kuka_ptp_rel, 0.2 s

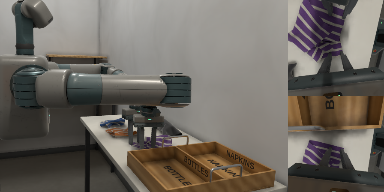R joints 93 28 -101 112 -92 79 5, 533 -85 13, 1 1 -100, -98 18 0, 36. L joints 91 26 -99 111 87 -82 5, 534 67 13, 1 0 -100, -98 -18 -1, 36. Torso joints 605. Base. Camera 49 -1138 445, 39 91 -16, 92 -39 4

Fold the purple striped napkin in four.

R: PTP_REL {A1 -0.02, A2 0.08, A3 0.04, A4 -0.36, A5 0.20, A6 0.05, A7 -0.47}
R: GRIP(31.4)
L: PTP_REL {A1 0.02, A2 0.15, A3 0.04, A4 -0.03, A5 -0.24, A6 0.12, A7 -0.18}
L: GRIP(32.2)
